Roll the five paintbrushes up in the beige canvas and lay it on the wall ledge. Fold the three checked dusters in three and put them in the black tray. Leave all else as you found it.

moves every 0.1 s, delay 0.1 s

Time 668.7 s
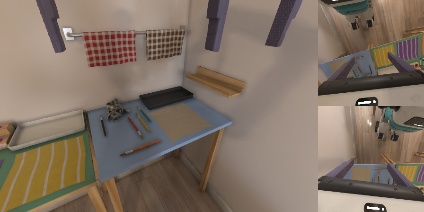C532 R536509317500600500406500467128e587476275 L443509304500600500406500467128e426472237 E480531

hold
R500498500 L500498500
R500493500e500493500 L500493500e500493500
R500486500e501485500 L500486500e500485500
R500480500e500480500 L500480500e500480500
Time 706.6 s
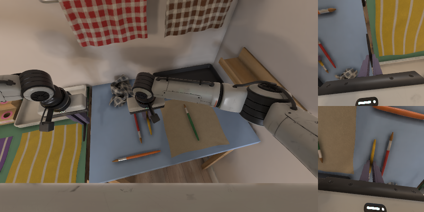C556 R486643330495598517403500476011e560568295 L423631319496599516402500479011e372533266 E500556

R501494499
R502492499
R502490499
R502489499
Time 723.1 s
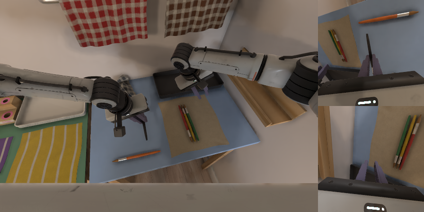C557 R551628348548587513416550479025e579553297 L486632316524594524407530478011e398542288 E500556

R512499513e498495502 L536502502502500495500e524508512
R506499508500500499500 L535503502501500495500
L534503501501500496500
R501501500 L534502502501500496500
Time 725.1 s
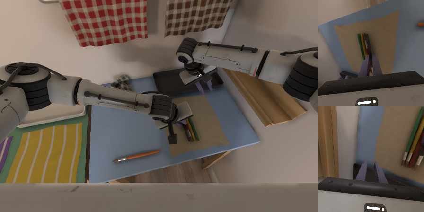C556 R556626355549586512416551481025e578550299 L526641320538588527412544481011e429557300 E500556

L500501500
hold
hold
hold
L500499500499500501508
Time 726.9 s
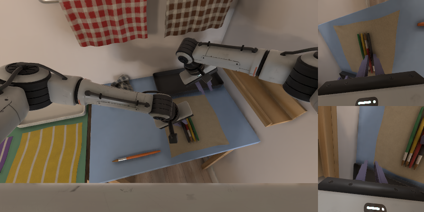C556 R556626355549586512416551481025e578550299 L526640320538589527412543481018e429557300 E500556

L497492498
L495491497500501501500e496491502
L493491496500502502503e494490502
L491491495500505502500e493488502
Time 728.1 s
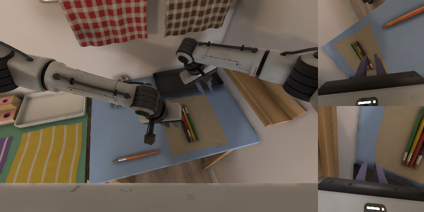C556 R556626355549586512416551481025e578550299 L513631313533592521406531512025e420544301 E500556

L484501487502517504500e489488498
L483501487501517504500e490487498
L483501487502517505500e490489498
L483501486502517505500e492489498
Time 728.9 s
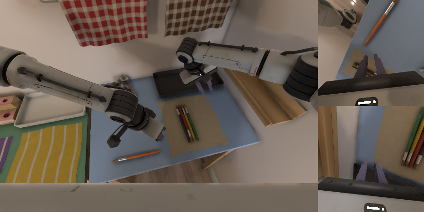C556 R556626355549586512416551481025e578550299 L498631301529595511422517561028e411535299 E500556

L483501487502517505500
L483501486502517505500
L483501486502517504500e497487498
L482501486502517504500e496489497
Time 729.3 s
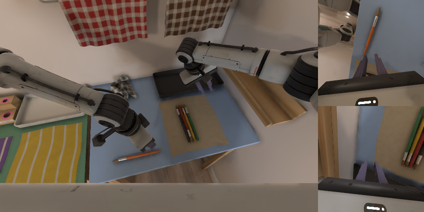C556 R556626355549586512416551481025e578550299 L490632295525596507440510579028e408531298 E500556

L483501487502517504500e496492497
L483502487502517505500
L483501487502516505500e493498497
L484503487502515504500e491504496
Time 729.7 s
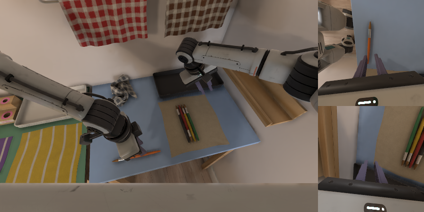C556 R556626355549586512416551481025e578550299 L482632289521598504463504593028e406527297 E500556

L487504490502513503500e494504497
L492507493501509502500e497506499
R500500500 L496508495500506501500e498510499
L499509498e498514499
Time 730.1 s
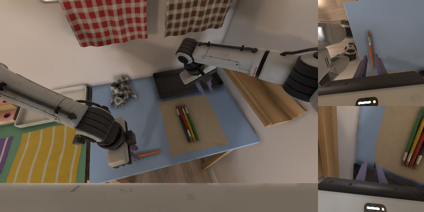C556 R556626355549586512416551481025e578550299 L478635285518598503479501598028e402529295 E500556

L500509500e498515499
L501507501e501509500
L501504501e502505500
hold
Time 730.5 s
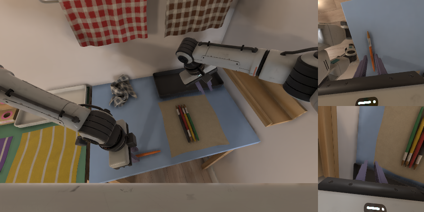C556 R556626355549586512416551481025e578550299 L478638285517598503480501598028e402534295 E500556

hold
hold
L500503500
L499506501
L499507501501500501500
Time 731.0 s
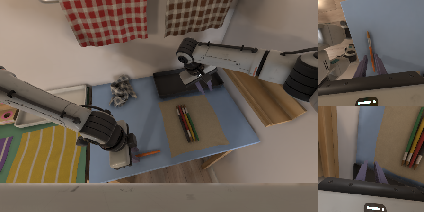C556 R556626355549586512416551481025e578550299 L478639285517598503480501598028e402535295 E500556

L500507501
L500507501
L500507501
L500504501
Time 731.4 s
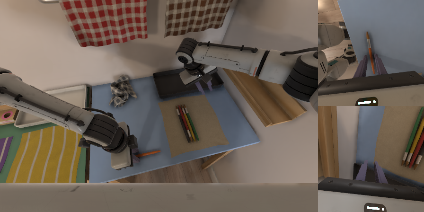C556 R556626355549586512416551481025e578550299 L477642285516599504480500598028e403537296 E500556

hold
hold
L500500500500500500492
hold
hold
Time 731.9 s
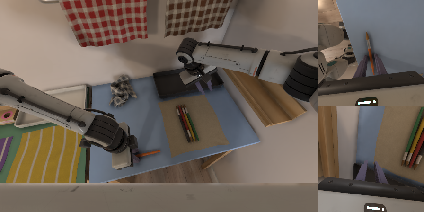C556 R556626355549586512416551481025e578550299 L477643286516599504480500598028e403538296 E500556

hold
L500500500500500500490
hold
L500500500500500500494
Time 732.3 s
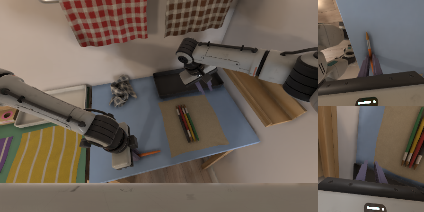C556 R556626355549586512416551481025e578550299 L477643286516599504480500598012e403538296 E500556

L500500500500500500494
L500500500500500500494
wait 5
L500498500
L500496500
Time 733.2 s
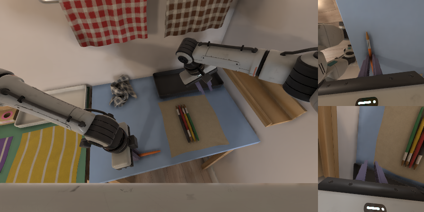C556 R556626355549586512416551481025e578550299 L477643286516599504480500598011e403538296 E500556

L500494501
L501491501
L501488501
L501488501
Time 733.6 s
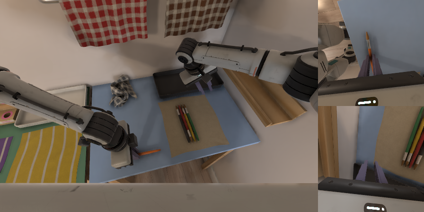C556 R556626355549586512416551481025e578550299 L478640286517599504480500598011e402536295 E500556

L502488502500498499500
L504489503499496499500
L508492506499492498500
L511495509498488497500
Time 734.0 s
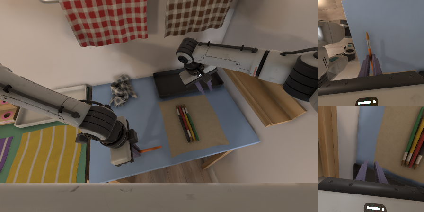C556 R556626355549586512416551481025e578550299 L479635287517598504476501597011e402533295 E500556

L513497511498486496500
L515498512498484495500
L515499512498483495500e504504502
L515498513498483496500e505503503
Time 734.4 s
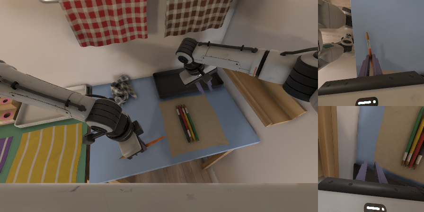C556 R556626355549586512416551481025e578550299 L485633292523597505454506589011e402535295 E500556

L515498512497484496500
L515499512497483495500
L514499512498483495500
L515498512498483496500
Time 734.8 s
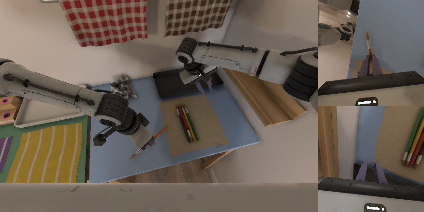C556 R556626355549586512416551481025e578550299 L492633297527596507434513574011e404538296 E500556

L515498512498483496500
L515499512498483496500
L515498512498484495500
L515498512498484495500
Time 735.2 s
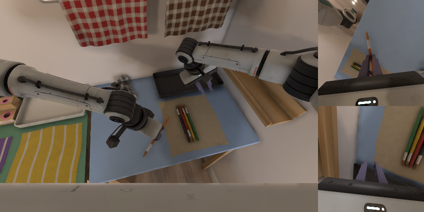C556 R556626355549586512416551481025e578550299 L499632302530595511418520553011e407542297 E500556

L515498512498483496500
L515498512498483496500e510507503
L515498513498483495500e510505503
L515499512498483495500e510509502
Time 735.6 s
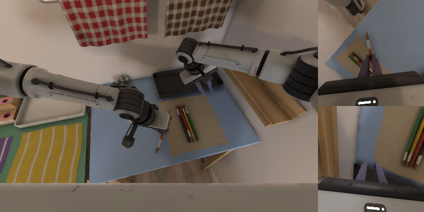C556 R556626355549586512416551481025e578550299 L505631308533593516409527530011e410546298 E500556

L514499512498483496500e510510502
L515498512498484496500
L514500511498485496500
L514501511498486495500
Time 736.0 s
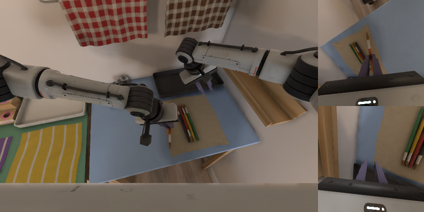C556 R556626355549586512416551481025e578550299 L512630313534592521406534505011e415550299 E500556

L513504510498489496500
L512505509499491496500
L511508508500493496500
L511509507500495496500
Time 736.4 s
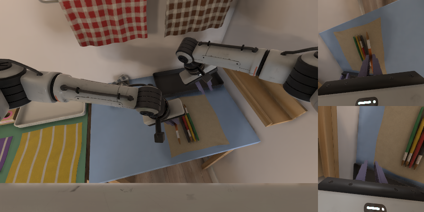C556 R556626355549586512416551481025e578550299 L517632317536590525409539488011e420554299 E500556

L510509506499496497500
L508507506500496497500
L506506504500497498500
L504505502
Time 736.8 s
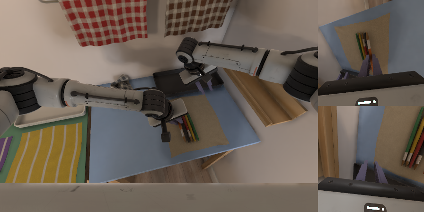C556 R556626355549586512416551481025e578550299 L521636320538589527412543482011e422559298 E500556

L502505501
L501505500
L501504500e501500500
L501503500e502498501
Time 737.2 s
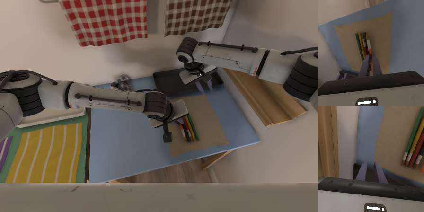C556 R556626355549586512416551481025e578550299 L523638320538588527412544482011e424561298 E500556

L501503501
L500504500
L500503500
L501502500
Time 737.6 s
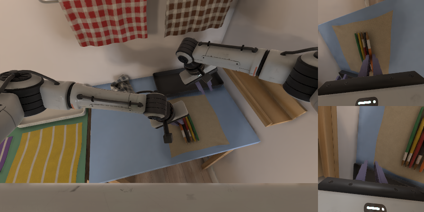C556 R556626355549586512416551481025e578550299 L523640320538588527412544482011e424561298 E500556

L501502500
hold
hold
hold
L500500500500499500508
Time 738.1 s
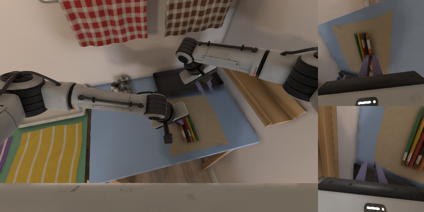C556 R556626355549586512416551481025e578550299 L523640320538588527412544482011e425561298 E500556

L500500500500499500510
L500500500500500500507
hold
hold
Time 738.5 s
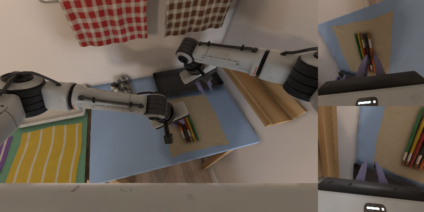C556 R556626355549586512416551481025e578550299 L523640320538588527412544481021e425561298 E500556

hold
hold
hold
L500501500
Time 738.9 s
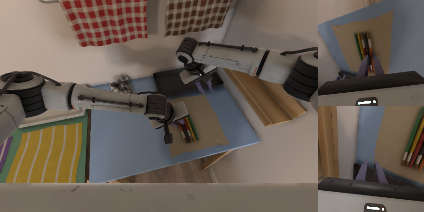C556 R556626355549586512416551481025e578550299 L523640320538588527412544481018e425561298 E500556

hold
hold
hold
R500500500499498500500 L500498500
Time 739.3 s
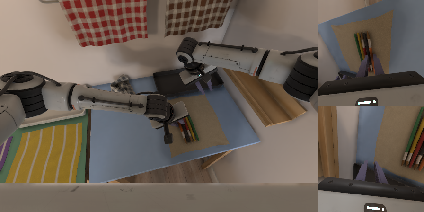C556 R556626355549586512416551481025e578550299 L523641321538588527412544481018e425561298 E500556

R499500500497496500500 L499497499
R499500500496493500500 L498495499
R498500500494490500500 L497493498
R497501499493488500500 L496491497
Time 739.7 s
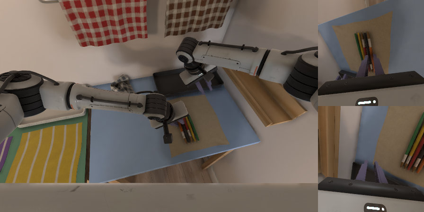C556 R556626354548587512418549471025e578550299 L522639320538588527412544481018e424561298 E500556

R495501499492486499500 L496491496499500500500
R494500498492484499500 L496493495499500501500
R494500498492484500500 L497495495499500502503
R494500498493484501500 L498497495499500502500
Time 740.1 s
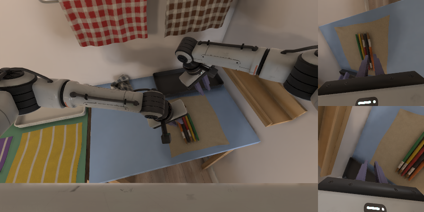C556 R553626354546588512427545448025e578549299 L520636318537589526412543481018e422559298 E500556

R493500498493484501500 L498497495498500503500
R492500497493484500500 L497498495498500503500
R492500497493484500500 L497498495499500502500
R492500497493484501500 L497498495498500503500
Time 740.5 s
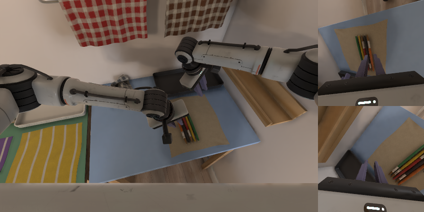C556 R550626353543589513443538427025e579549299 L519634316534591524410539480021e423558299 E500556

R492500497493484501500e501494501 L498498495498501503500
R492500497493484500500 L498498495499501503503
R492500497493484500500 L497498495499500503500
R492500497493484500500 L497497495498500502500
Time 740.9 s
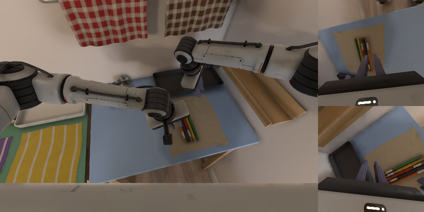C556 R547626351539591513463529412025e579547299 L518633314530593522408534480021e424556300 E500556

R493500497493485501500 L498497494498500502505
R492500497493485501500 L498498494498500503500e505493503
R493500497493484500500 L498498495499500503500
R492500497493484500500 L497498496499500503500
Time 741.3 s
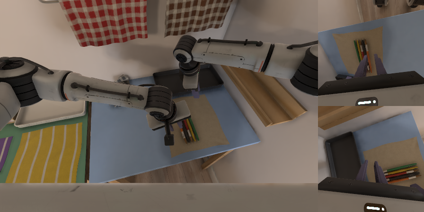C556 R543626350535593512485518403025e579546299 L517632311526594520407530479026e425554300 E500556

R492500497493484501500 L497498495498501502500
R492500497493484501500 L498498495498501502500
R493500497493484500500 L497498495499500503503
R492500497493484500500 L498497495499500503500
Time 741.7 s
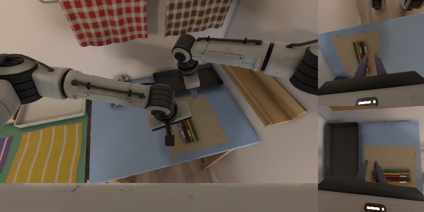C556 R540626349532594510510507401025e578546299 L516631309523596517406526479026e426553301 E500556

R492500497493484500500 L498498494498500503504
R492500497493484501500 L498498495498500503500
R491500497493484501500 L498498496499500502500
R490501496495484501500e498495501 L498499496499500502500
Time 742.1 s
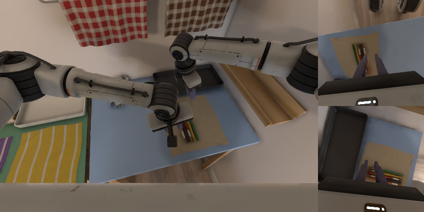C556 R536626348529596507534497406025e577545300 L515630307519597515405522479030e428552301 E500556

R489501496496483502503 L498500495498501503500
R489501495496482503500 L499500496498501503500
R488502495496483503500 L499501496499500502500
R487502495496483503500 L499501496499500502500
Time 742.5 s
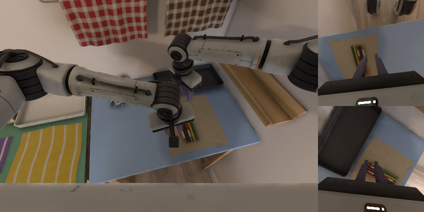C556 R532627346524597508558493419025e577544300 L514630305515598513404518479030e430551302 E500556

R487502495496482503500 L499501496498500503500
R488502495496482503500 L499500496499500503500
R488502495496483503500 L499500496499500502500
R487501495496483503500 L499501496499500502500
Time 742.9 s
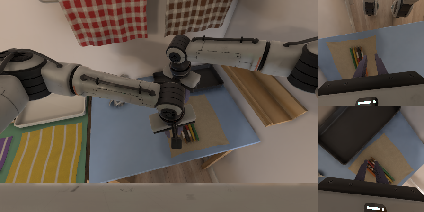C556 R526628344517598507578491438028e577545300 L514630303511599511403514479030e432551302 E500556

R487501495496483503500 L499501496498500503500
R487502495496483503500 L499501496498500503500
R487502495497482503500 L499500496499500502500
R488502495497482503500 L499500496499500502500
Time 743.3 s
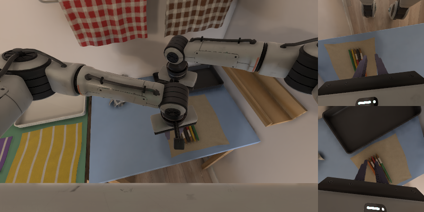C556 R520628341511599505592492462028e576546300 L513631302508599509403509478030e434551302 E500556

R488502495496483503500 L499501496499500503500
R488502495496483503500e495500501 L499501496499500503500
R488502495496482503500e495499501 L499501496498500502500
R487501496497482503500 L499501496498500502500
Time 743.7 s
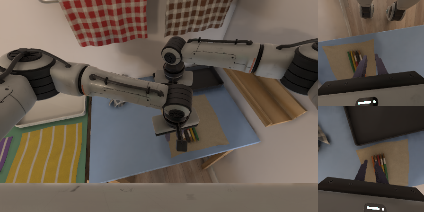C556 R515629339506600502599495488028e574547300 L513631300504600507403505478030e436551302 E500556

R487502495496483502503 L499500496499500503500
R489503496496485502500 L499501496499500503500
R491504496497487502500 L500503497
R493506497499491502500 L501505498499500501500
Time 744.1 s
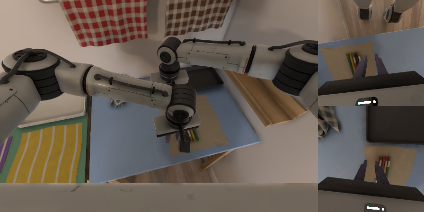C556 R509631337502600497599498514031e571548301 L512632298500600505402501478030e439551302 E500556

R495508498499495501500 L501506499
R496510499499497501500 L501508500
R497510499 L502509500
R498509500 L502508500
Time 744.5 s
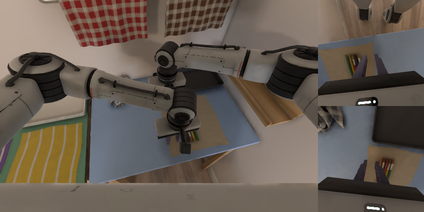C556 R507634336501600496598500522031e569550300 L513635298499600505402500478030e440553302 E500556

R499509500 L501507501
R499507500 L501505501
R500504500 L501503500
R500501500
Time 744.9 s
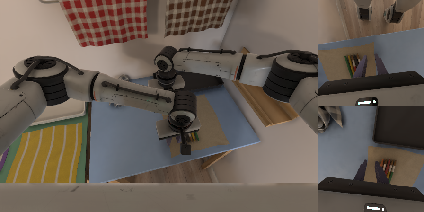C556 R507638336500600496598500522031e568552300 L514637298499600505402500478030e441554301 E500556

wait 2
R500501500 L500501500
L500502500
R501503500 L500504500
R501505501 L501505501500501500500
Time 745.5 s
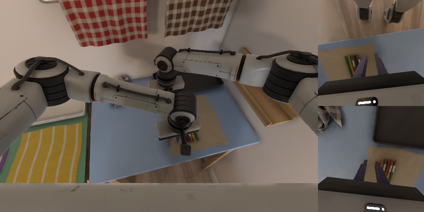C556 R507638336500600496598500521031e568552300 L514638298499600505402500478030e441555301 E500556

R502507501501501499500 L502506501
R502507500 L502507500
R501507500 L501507500e504500500
R501506501 L501505501
